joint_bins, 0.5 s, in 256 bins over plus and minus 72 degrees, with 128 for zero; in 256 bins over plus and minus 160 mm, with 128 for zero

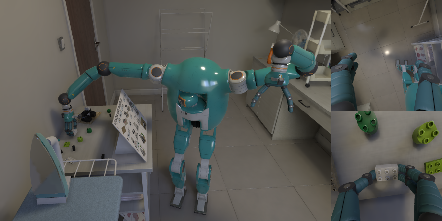R joints 60 100 -91 56 -44 56 123, 317 -740 770, 0 1 -100, 97 23 1, 42, tips 0 -29 145, 12 30 146, -12 30 146. L joints 86 114 -28 117 -61 102 -52, 359 379 1152, 22 0 -98, 0 -100 0, 126, tips 0 75 145, 12 -74 147, -12 -74 147. Torso joints 427. Base. Camera 1305 214 1618, -83 -27 -49, -30 95 -1

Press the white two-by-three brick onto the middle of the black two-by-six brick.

125 146 130 142 130 130 94 55 128 130 128 128 126 128 128 125 128 128 128 128 128 128 128 128 255 128 128 128 128 128 128 128 128 128 128 128 128 128
